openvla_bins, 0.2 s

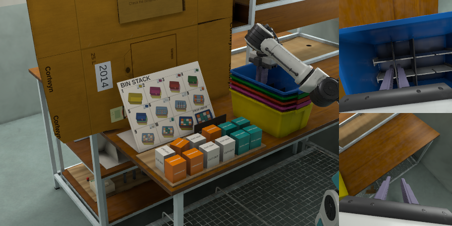R 1096 -269 1944, -11 60 79, 97 22 -3, 38. L 421 -113 2035, 2 89 46, 60 36 -72, 14. Base. Camera 1869, -2 -89 -45

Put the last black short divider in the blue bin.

128 128 128 128 128 128 75 128 109 117 128 128 128 29 128 128 128
